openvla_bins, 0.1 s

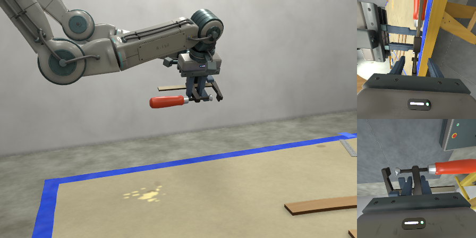R 46 -78 1002, -12 74 66, -95 11 -29, 22. L 88 -92 1033, 29 66 -69, -13 74 66, 60. Camera 330, -5 -96 -26

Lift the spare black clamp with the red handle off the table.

128 128 128 128 128 128 1 128 129 127 128 128 128 138
